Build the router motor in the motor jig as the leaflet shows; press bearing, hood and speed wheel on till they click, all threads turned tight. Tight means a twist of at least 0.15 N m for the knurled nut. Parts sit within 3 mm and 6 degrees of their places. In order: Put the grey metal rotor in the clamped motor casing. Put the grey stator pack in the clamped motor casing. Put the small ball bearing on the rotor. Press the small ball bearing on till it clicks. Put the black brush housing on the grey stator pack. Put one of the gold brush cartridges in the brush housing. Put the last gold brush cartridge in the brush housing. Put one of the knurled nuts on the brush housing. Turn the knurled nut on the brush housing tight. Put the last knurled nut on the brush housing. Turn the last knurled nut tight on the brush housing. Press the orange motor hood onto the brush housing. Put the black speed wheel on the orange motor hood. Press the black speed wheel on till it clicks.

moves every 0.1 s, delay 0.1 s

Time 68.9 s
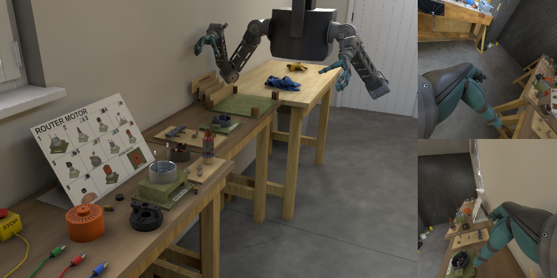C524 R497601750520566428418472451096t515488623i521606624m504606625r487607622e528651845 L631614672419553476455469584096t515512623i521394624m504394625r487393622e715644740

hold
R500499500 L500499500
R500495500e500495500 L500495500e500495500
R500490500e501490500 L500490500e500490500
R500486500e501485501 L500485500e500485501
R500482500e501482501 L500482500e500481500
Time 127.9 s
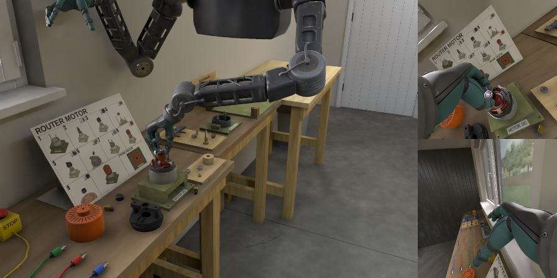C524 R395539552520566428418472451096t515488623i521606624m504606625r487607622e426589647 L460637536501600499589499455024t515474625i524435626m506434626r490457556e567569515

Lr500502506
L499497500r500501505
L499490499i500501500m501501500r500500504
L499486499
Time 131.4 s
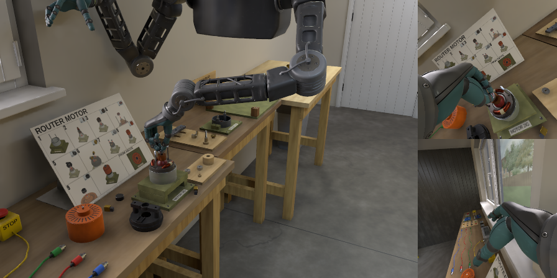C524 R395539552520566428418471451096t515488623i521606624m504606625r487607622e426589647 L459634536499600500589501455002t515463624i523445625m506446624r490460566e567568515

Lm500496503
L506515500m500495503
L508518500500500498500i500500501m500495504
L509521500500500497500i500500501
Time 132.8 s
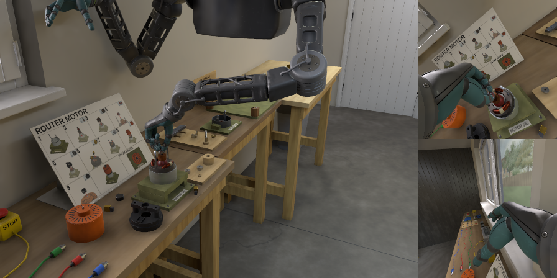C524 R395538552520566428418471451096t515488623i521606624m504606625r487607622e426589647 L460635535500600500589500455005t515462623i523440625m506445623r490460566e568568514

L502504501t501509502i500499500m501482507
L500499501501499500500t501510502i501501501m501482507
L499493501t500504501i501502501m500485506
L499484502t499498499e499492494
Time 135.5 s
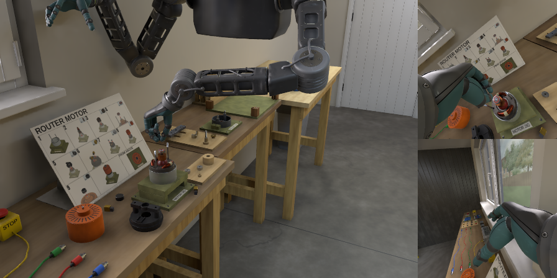C524 R395538552520566428418472451096t515488623i521606624m504606625r487607622e426589647 L460626536499600500589501455000t516457622i523446624m506447624r490460565e568565512

L500503500t502479490i498511496m499509495r500500497
L501508500t499508503i501498501m500497502r500500501
L501513500499501500500t499510503m500496503r500500503
L501514500
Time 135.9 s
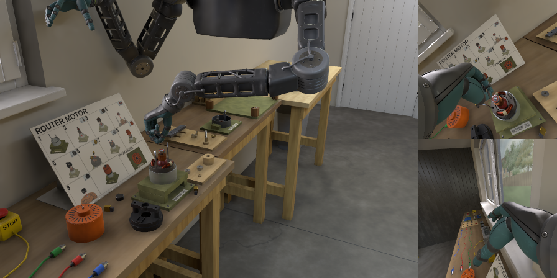C524 R395539552520566428418472451096t515488623i521606624m504606625r487607622e426589647 L460629536500600500589500455000t516456623i524445625m505447624r490460564e568566512

L500513501
L501513500
L501511500500500499500
L502510500
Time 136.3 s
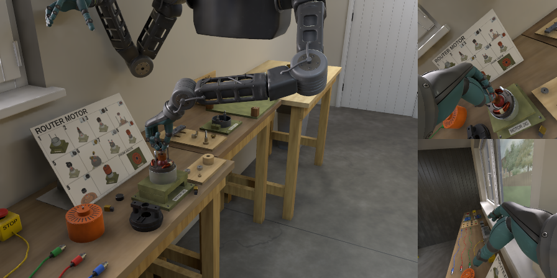C524 R395538552520566428418472451096t515488623i521606624m504606625r487607622e426589647 L460634536499600500589500454003t515462624i524444625m506445625r490460566e568568514

L504511499m501498501
L505513499500499498500
L506514500t500499500m501497502
L506514500500500498500t500498500i499501500
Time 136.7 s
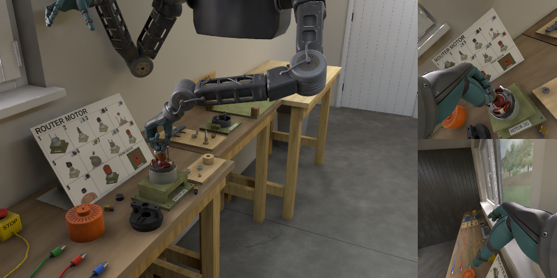C524 R395538552520566428418471451096t515488623i521606624m504606625r487607622e426589647 L459634536500600500589500455003t515463624i524444625m506446623r490460566e568568514

Lt501490497i499504499m500501500r500500498
Lt502483494i498508497m499505498r500500497
Lt502481493i498509497m499507498
L506515500t502483493m499505498r500500497
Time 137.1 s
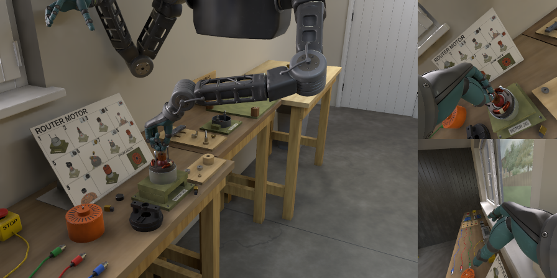C524 R395539552520566428418471451096t515488623i521606624m504606625r487607622e426589647 L460635536500600500589500455000t515461624i524444625m506448622r490460564e568568514

L506517500t502485494i498508497m500501500r500500497
L508520500499500497500t501489496i499506498m500498501
L509523501t501492497i499505498m501497501r500500497
L510525501t501493498i499504499
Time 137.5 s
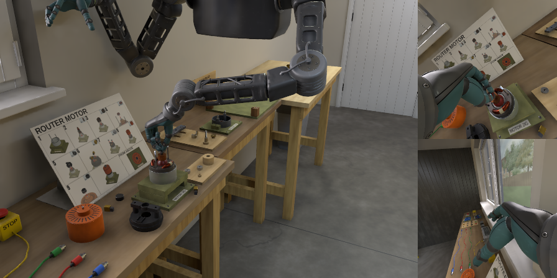C524 R395538552520566428418471451096t515488623i521606624m504606625r487607622e426589647 L460635536500600500589500455000t515461624i524444625m506450622r490460561e568568514

L511526501m500498501r500499497
L511527500500500497500t502487496i499507498m500501500
Lt503481493i498510497m499504499
Li498510496m500504498r500499499
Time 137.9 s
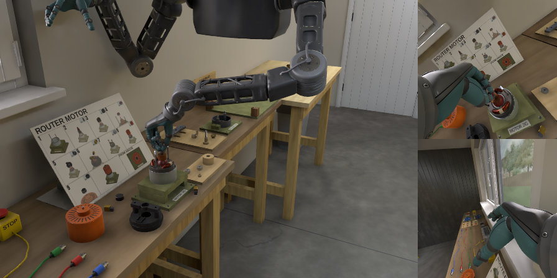C524 R395538552520566428418471451096t515488623i521606624m504606625r487607622e426589647 L460635536500600500589500455000t515461623i524444625m506449622r490459557e568568514

L511527501r500499499
Lt502484494i498509497m500500499
L509524501t502487495i498508497m500499500
L508520501499500498500t501495498i499503499m500495502r500501504
L506516501t501504500i500498500m500491503r500500507
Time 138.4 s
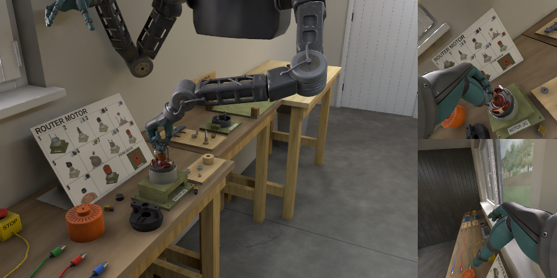C524 R395538552520566428418471451096t515488623i521606624m504606625r487607622e426589647 L460635536500600500589500455000t514460623i524443625m506450622r490458556e568568514

L504511501499500499500t501507501i500497500m500491503r500500507
L502505501t501508502i500497501m501490504r500501505
L500500500500500500500t501508503i500496502m501490505r500502503
L499492500t501509503m501489505
